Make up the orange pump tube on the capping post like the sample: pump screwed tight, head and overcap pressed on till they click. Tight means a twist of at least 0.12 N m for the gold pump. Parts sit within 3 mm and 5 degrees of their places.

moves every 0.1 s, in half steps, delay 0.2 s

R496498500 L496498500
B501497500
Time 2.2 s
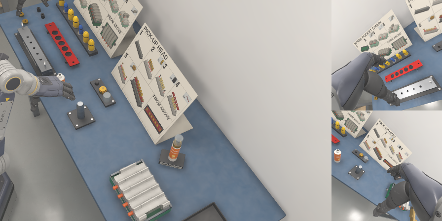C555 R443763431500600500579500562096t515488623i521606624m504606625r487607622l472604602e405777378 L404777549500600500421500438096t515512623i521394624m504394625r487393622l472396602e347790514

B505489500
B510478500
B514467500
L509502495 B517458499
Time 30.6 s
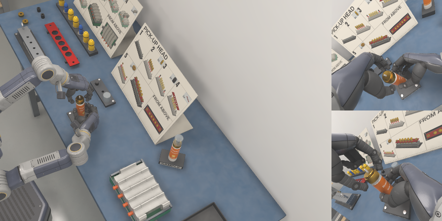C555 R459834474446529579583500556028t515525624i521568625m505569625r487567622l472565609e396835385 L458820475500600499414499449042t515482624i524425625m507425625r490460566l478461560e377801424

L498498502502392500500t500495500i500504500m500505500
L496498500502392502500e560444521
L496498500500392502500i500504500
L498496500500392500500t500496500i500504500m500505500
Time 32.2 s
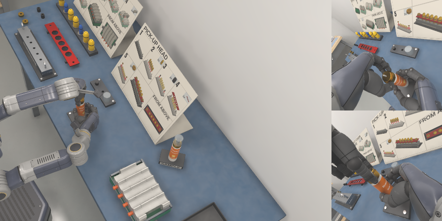C555 R459834474446529579583500556028t515525624i521568625m503569625r487567622l472565609e395835385 L458820475500600499484499401025t515474624i524434625m506435625r490460563l479460557e382793424

L498502500502604500500l500500498
L498502500500604500500i497519494r500499497l500499498
L498502500498604500500
L498502500498606500500
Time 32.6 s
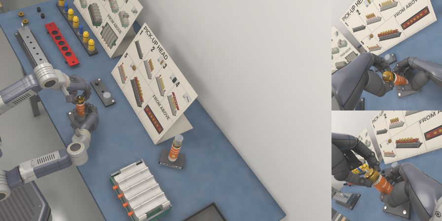C555 R459834474446529579583500556028t515525624i521568625m503569625r487567622l472565609e396835385 L458820475500600500417500444025t515474624i524433625m505435625r490460559l479460554e376802425

L498502500498608500500t502464485i498519493r500499498l500499498e559488558
L498502498498610500500e565474562
L498502498498610502500
L498502498498610502500t502464485r499498499e559468580
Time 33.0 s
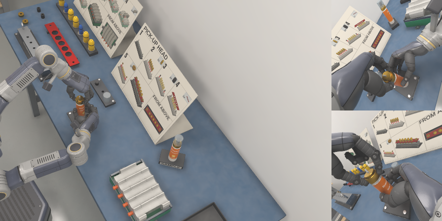C555 R459834474447529579583500556028t515525624i521568625m503569625r487567622l472565609e395835385 L458820475500600501402500521025t515474624i524433625m505435625r490459557l478459552e385802434

L498502498498608500500
L498502500498594502500e548442550
L496502502498580502500e549400512
L496500498498570502500t501472490i497514496m500513495e540392504
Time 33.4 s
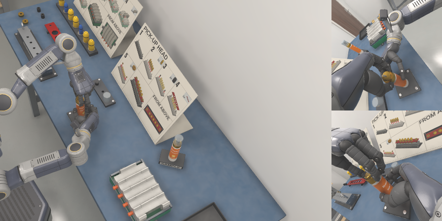C555 R459834474447529579583500556028t515525624i521568625m503569625r487567622l472565609e395835385 L458820474501600501449499586024t515474624i525434625m505435625r490457556l478458551e397795450

L496498498500544502500t500490498i499505499m500505499e521434508
L496496498t500501500i500499500m500499500
Lt500502500i501498500m500498500
Lt500502500i500497500m500497500
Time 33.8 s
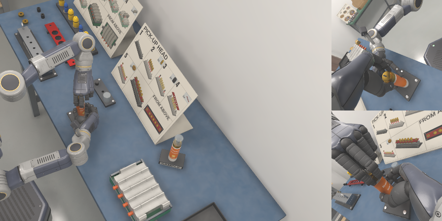C555 R459834474446529579583500556028t515525624i521568625m503569625r487567622l472565609e395835385 L458820474501600500494500600025t515474624i524434625m505435625r490457556l478458551e405777452

Lt500503500i500496500m500496500
Lt500507500i500493500m501492500r500502504l500501504
Li499495500r500501504l500501503
Lt500503500r500502507l501502506
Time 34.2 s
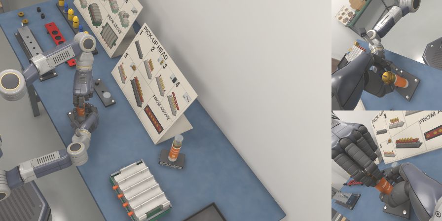C555 R459834474446529579583500556028t515525624i521568625m503569625r487567622l472565609e395835385 L458820474500600500497500600032t515478624i525430625m505432625r490457556l478458551e405777452

L498498502500486500500i499499500r500500504l500500503
L498498502500446500500t500499500r500500504l500500503e487498461
L498500500500408500500t500499500r500500502l500500502
L496500500500394500500r500500502e465504419
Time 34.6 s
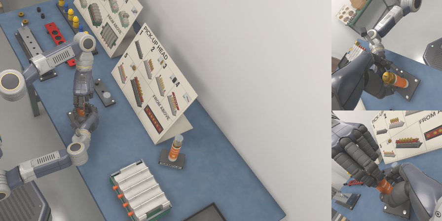C555 R459834474446529579583500556028t515525624i521568625m503569625r487567622l472565609e395835385 L458820474500600500492500600043t515483624i524425625m506425625r490459562l478460556e405777451

L496500500500392500500
L498500500500392500500r500500501l501500501e447506415
L498498502502394500500r500501501e439504416
L496498502502394500500e433500420
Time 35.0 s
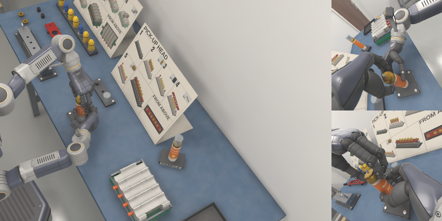C555 R459834474446529579583500556028t515525624i521568625m503569625r487567622l472565609e395835385 L458820474500600499425500566042t515482624i524425625m506425625r490459564l478460558e397777434

L496498500502396500500r500501501l500501501
L498498500502404500500e445492447
L500498500502414498500
L500498498502418500500
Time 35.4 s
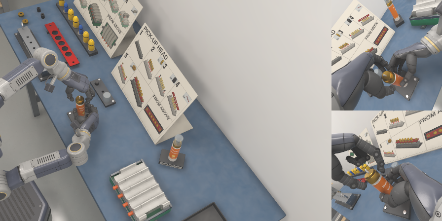C555 R459834474446529579583500556028t515525624i521568625m503569625r487567622l472565609e395835385 L458820475499600499400499491042t515482624i524425625m506425625r490460566l479461559e383778417

L500498498502418500500
L500498500502416500500
L498498500502412500500e515508513
L498500502500408500500t500498500i500501500m501501500
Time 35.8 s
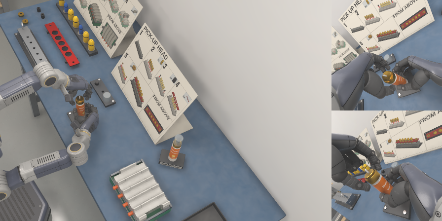C555 R459834474446529579583500556028t515525624i521568625m503569625r487567622l472565609e396835385 L458820475500600499427500432042t515482624i524425625m506425625r490460566l478461560e376779412

L498498500500402500500t500495500i500505500m501505500
L496500500500396502500e567478554
L496498500500392500500t500495500i500505500m500505500
L498498500498392500500t500496500i500505500m500505500
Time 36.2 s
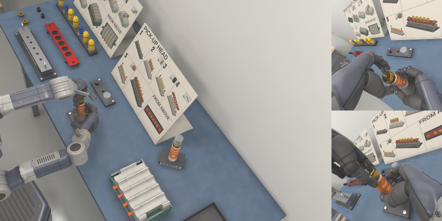C555 R459834474446529579583500556028t515525624i521568625m503569625r487567622l472565609e395835385 L458820475500600500489500401039t515480624i524426625m506426625r490460566l478461560e382780417

L496498502498424500500t500496500m500505500
L496498502498470500500t500499500i500499500m500505500
Rt500520494m501495499 L496498500498494500500t501498500i500501500m500501500
Lt502482495i499508498m499507497r500500498l501499498e506490505
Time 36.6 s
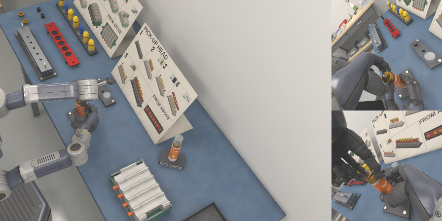C555 R459834474446529579583500556028t515525624i521568625m503569625r487567622l472565609e395835385 L458820475500600501558501418030t514477625i524432625m507432625r490460566l478461560e397773432

L498500500498532500500t503470490i498515496m499512495r500500497
L498502500498576500500t502475492i499512497m499510496l501499497
L496500500500598500500t503474491i498513496m500511495r500500497l501500497e427538423
L498500502500604500500t503471489i498515495m500513494r500500497
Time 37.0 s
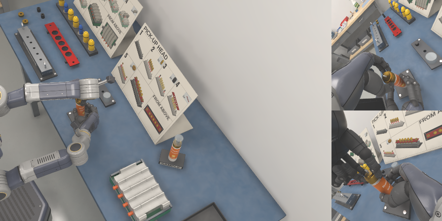C555 R459834474446529579583500556028t514525624i521568625m504569625r487567622l472565609e395835385 L458820475500600500552500414026t515475624i524433625m506434625r490460564l479461558e396773430

L498502502500602500500t503467487i497517494m500515493l500500498e436520448
L498502500502598498500t503464485i498519494m499516493r500500497l500500498
L498502500502592498500t503463484l500500498e464494471
L498502500500586500500r500499497l500499498e485488485
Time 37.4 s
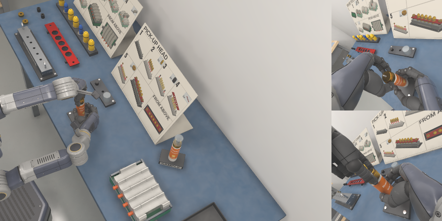C555 R459834474446529579583500556028t514525624i521568625m504569625r487567622l472565609e395835385 L458820475500600499478499403025t516474624i524434625m506435624r490460561l479460555e381779416

L498500500500582500500m500516493l500499498
L500500500500580500500
L500502500500580500500t503464485i496519493r500499498l500499498
L498500500500584498500
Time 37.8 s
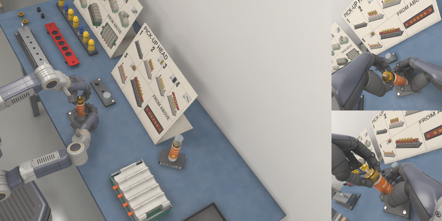C555 R459834474446529579583500556028t514525624i521568625m504569625r487567622l472565609e396835385 L458820475500600500422500438024t515473624i525434625m505434624r490460558l478460553e376777411

L498500500500592500500
L500500500500598500500r500498499
L498500498500604500500e568496574
L498500496498606500500t499463484
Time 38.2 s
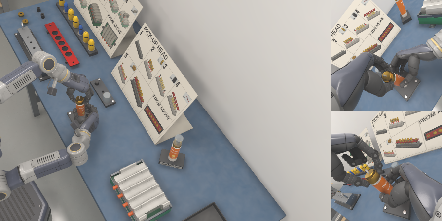C555 R459834474446529579583500556028t514525624i521568625m504569625r487567622l472565609e396835385 L458820475500600500400500497025t516474624i523433625m505435624r490459556l478459551e384776418

L496500496498608500500e559494586
L494500495498608500500t494464484m501513494
L494500495498606500500
L492500495500592500500t491464484
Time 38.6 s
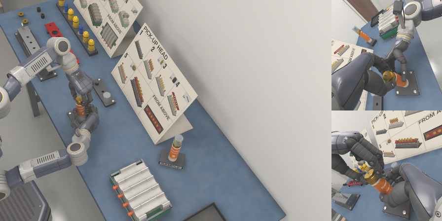C555 R459834474447529579583500556028t515525624i521567625m504568625r487566622l472565609e395835386 L459820475500600501428500569024t522473624i522433625m504437624r490457556l478459551e398775434

Ri500493498r501495498 L492500497500554500500e516498544
Lt491465485i499521493e507490515
hold
Lt491465485
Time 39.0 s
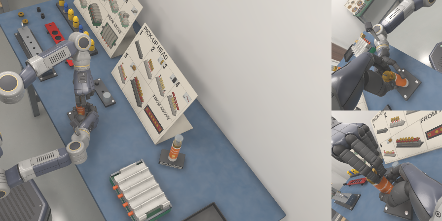C555 R458835475447530579583500556026t516526624i521566625m504568625r487568622l472565609e394835386 L459820475501600500482500598024t520473624i522432625m505436624r490457556l478459551e404775448

Rt499525492i500488497m500494498r500495499 L494500497t491466485i498520493
R503494488t500531488i500485496m500492498 Lt491467486i498519494
Ri500485495m500492497r501494499 L496500498502508502500
Rt500532487i499483495m500489497l500498500 L496500496502530502500t492468487
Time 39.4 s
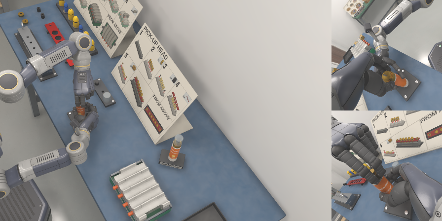C555 R458835475447530579583500556026t516527624i521566625m504568625r487568621l472565609e394835386 L458820475501600500483501598024t517473624i524433625m505435625r490457556l478459551e404774448

Rt499532487r501493498 L496500496502552500500e511492537
Ri499484495 L494500497500560500500e516468542
L494500497500554500500e515456535
Rt503532486i499484494m501491497r500496499 L496500498502530500500t491468487i498517494m501514494
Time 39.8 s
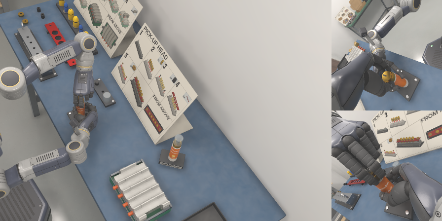C555 R457834475446530579583500556023t516528624i521565625m504567625r488569622l472564609e394835386 L458820475500600500503500600024t517473624i524433625m505435625r490457556l478459551e406774453

Rl501498500
hold
L496500498502502500500
hold
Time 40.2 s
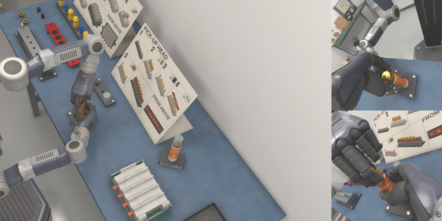C555 R457835476446530579583500556019t517530624i521563625m504567625r487569621l472564609e394835386 L458820475501600499527501596025t514473624i525434625m505434625r490457556l478459551e407768456

hold
Rt501527488i499486495m500492497 Lt496479493i498510497m500510496
Rt501524490i499488496m500493497r500497499 Lt499495499i499502500m500502500
Rt501522492i499489497m500493498 Lt500501500i500499500m500499500
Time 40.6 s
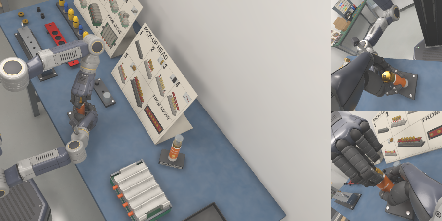C555 R457835476446530579583499556020t517530624i521563625m504567625r487569621l472564609e394835386 L458820475501600499527501596025t513474624i525434625m506434625r490457556l478459551e407768456

Rt500521493i499490497m500494498 Lt500502500i500498500m500498500
Rt500519493r501497500 L498500498t499503500i501497500m500496500
Rr501497500 Lt499505500i500495500m500495500r500500501l500500501
Ri500490497 Lt500507500i500493500m501491500r500502504l500501504
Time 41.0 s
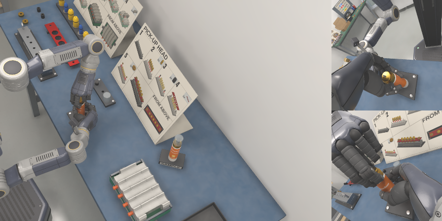C555 R457834476446530579582499557021t517530624i521564625m504568625r487570621l472564609e394835386 L458820475501600499528501596029t514476624i525433625m505432625r490457556l478459551e407768456

Rt500518494 Lt501505500i499495500m501494500r500501504l500501503
Lt501502500i499497500m501497500r500502507l501502505
Rr500496499 Lt501500500r500500504l500500503
Rt500512496i499494498m500496498r500498499l501499500 L498494496500496500500m500501500r499500504l500500503
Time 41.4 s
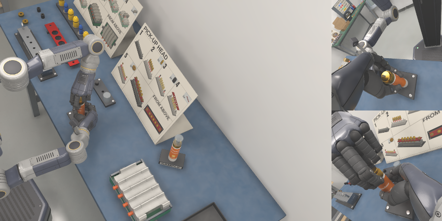C555 R457834476446530579582499557021t517530624i521564625m504568626r488570622l472564609e395835386 L458820475500600500528500596042t514482624i525426625m506424625r490458559l478459554e407768457

Rt500503500i500499500m500499500r500499500l500499500 L498476496500482500500r500500502l500500502
Rt500499500i500501500m500501500r500501500l500501500 L498456496502468500500t500495500i500505500m500505500r500501503l501501503
Rt500498500i500502500m500502500r500502500l500502500 L500444502502464500500e501462486
Rt500498499i500502499m500503499r500504500l500504500 L504448518500464500500t500495500m500505500e504454500
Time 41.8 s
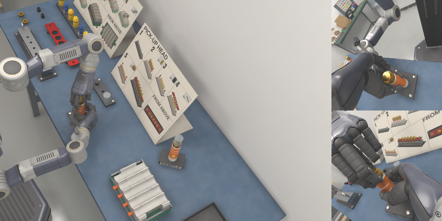C555 R457834475445529578582500557022t517529624i521565625m504568626r488571622l472565610e395835386 L458818475500600499522501598043t515482624i524425625m506424625r490459564l478460557e407767455

Rt499496499i500503499m500503499r500505500l500508500 L510474545500464500500i500501500m500501500e506468525
Rt499494499i499503499m500504499l500510500 L514502566500464500500t500501500m500501500e510486545
Rt498494500i499503500r500500499l501507500 L516524572500464500500t501497500i500502500m500502500
Rt498503500i499501500m500495500r500494500l501495500 L516536568500464500500t501500500i500501500m500501500
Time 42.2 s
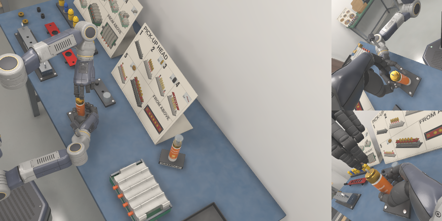C555 R458834473446529579583500556033t517524624i522571625m504573626r488575622l472569610e395835385 L459809479500600500494500600033t515477624i524430625m506430625r490460566l479461560e407759455

Rt499504500i500501500m500495500r500495500l501496500 L515540562500464500500t501495499i500502499m500502499
Rt500505500m500495500r500495500 L513544559500464498500t499500500i500499500m500499500
Rt500500501m500499500r500495500l500499499 L513544559500464498500t499500500
Rt501508499i500496500m500497499r500496500 L513546559500464498500
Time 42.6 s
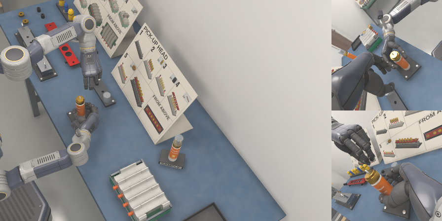C555 R459834473446529579583500556035t515523624i521573625m504572626r488572622l472570610e395835385 L464816495499600500466500594030t516476624i524431625m506431625r490460566l479461560e409762465

Rt501516496i500491499m500495498 L511548557502464498500t500501500
Rt502521494i500489498m500494498r500497499 L511548555502464500500e497518532
Rr500496499 L510542549500464500500e496514526
Rt502520494i500491498m501492498l500498500 L508536543500464498500e497516516
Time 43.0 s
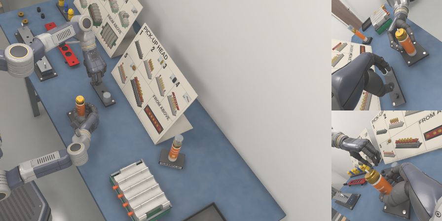C555 R459834473446529579583500556031t515524624i521570625m504571625r488568622l473569609e395835385 L467827508500600500441500581031t515476624i524430625m506430625r490460566l479461560e409767472

L507532535500464498500e497514506
L506522523500468498500
L501510510502482500500
Ri499492498
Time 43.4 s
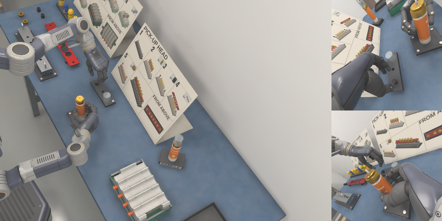C555 R459834473446529579583500556029t515526624i521569625m504570625r487568622l472568609e395835385 L469836518500600499421500562031t515476624i524430625m506430625r490460566l479461560e408770476

L498498500
hold
L498504500
L496524500
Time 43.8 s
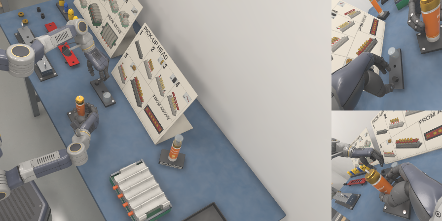C555 R459834473446529579583500556029t515526624i521569625m504570625r487568622l472567609e395835385 L470837519500600500416500555031t515476624i524430625m506430625r490460566l479461560e408771475

L496540498t500496500i500504500m500505500
L496538498
L498528498t500496500i500505500
L498514500500500498500t500496500i500505500m500505500
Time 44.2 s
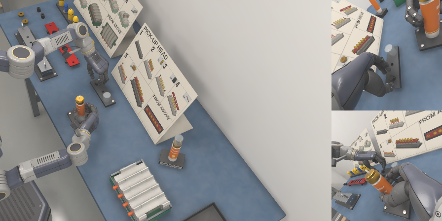C555 R459834473446529579583500556029t515526624i521569625m504570625r487568622l472567609e395835385 L470843519500600500417500555028t515475624i524432625m506432625r490460566l479461560e408774476

Li500505500m500505500
Lt500497500i500505500m500505500
Lt500497500i500505500m500505500
Lt500496500i500505500m500505500
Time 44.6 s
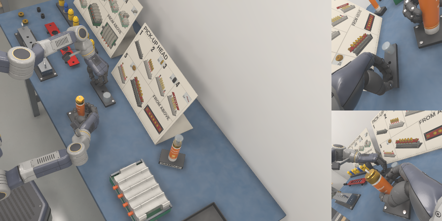C555 R459834473446529579583500556029t515526624i521569625m504570625r487568622l472567609e395835385 L470846519500600500417500555017t515470624i524438625m506438625r490460566l479461560e407776477

Lt500496500i500505500m500505500
Lt500501500i500505500m500505500
Lt500495499i499503499m500502499
Lt501486496i498505498m500505497r500500497l500500498
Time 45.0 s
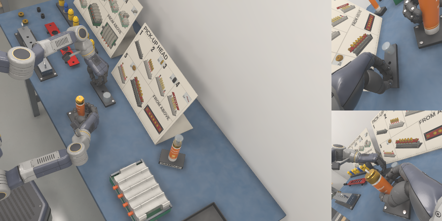C555 R459834473446529579583500556029t515526624i521569625m504570625r487568622l472567609e395835385 L470846519500600500417500555010t515468625i524443626m506443626r490460566l479461560e407776476

Lt503476491i498508496m499508495l501500497
Lt503477491i498509496m499509495r500500497
Lt502478492i498512495m499511495r500500497l501499497
L496492498t502480493i497514495r500500497
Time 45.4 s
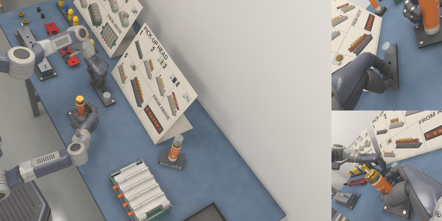C555 R459834473446529579583500556029t515526624i521569625m504570625r487568622l472567609e395835385 L470846519500600500417500555007t515465624i524443626m506444625r490460564l479461557e407776476

L495472491r500500497l500500498
L494450481i497513495m500509495r500500497l500500498
L489438463e506464452
L483436444t502479492r500499497l500499498e504462436
